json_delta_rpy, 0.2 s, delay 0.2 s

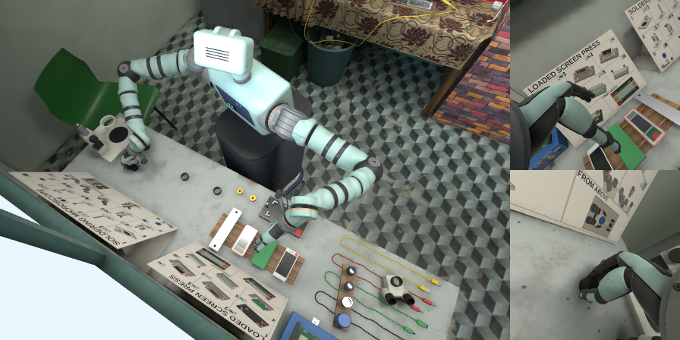R 568 -258 16, 1 0 -100, 83 -55 1, 26, tips 15 21 106, 18 59 106, 4 59 106. L 404 436 229, 5 -31 -95, -99 -10 -2, 81, tips 13 10 103, 18 -89 104, 3 -90 105. Base. Camera 558 625 1159, -29 -37 -89, -72 69 -5

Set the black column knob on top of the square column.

{"right": {"position": {"x": 0.1, "y": 0.1, "z": 6.0}, "grip": 0.14}}
